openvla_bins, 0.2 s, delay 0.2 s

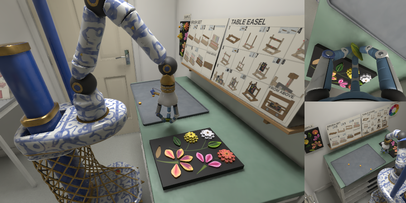R 75 82 685, 6 87 49, 95 -19 23, 22, tips 0 -18 146, 18 10 147, -15 9 146. Base. Camera 470, -6 -87 -49

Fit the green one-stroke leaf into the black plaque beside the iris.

122 139 110 124 83 103 12 128 128 128 128 128 128 128 128 128 128 128 128
